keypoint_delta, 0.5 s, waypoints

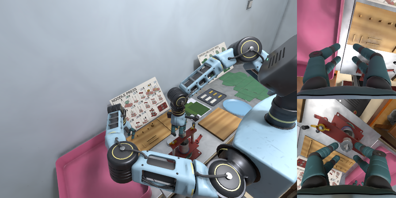R 57 589 464, 0 100 0, -38 0 -93, 36, tips 19 -26 131, 19 26 131, -19 26 131, -19 -25 131. L -241 657 508, 0 100 0, 70 0 71, 28, tips 18 22 131, 19 -22 131, -19 -23 131, -19 23 131. Base. Camera 832, -11 61 79, 98 17 0

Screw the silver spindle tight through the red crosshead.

R504500480435500490563500508i500500500m500500500r500500500 L500500500503500503497500497t500500500i500500500m500500500r500500500 B500500500
